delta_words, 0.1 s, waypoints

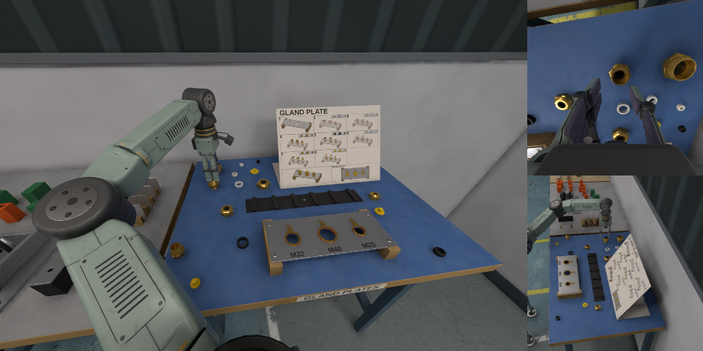R -180 366 530, 1 100 -1, 0 1 100, 45. Base. Camera 1324, 0 58 81, 100 0 0

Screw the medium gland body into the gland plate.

R left 14 down 8 away 8 ccw 2 tipleft 1 B499500500
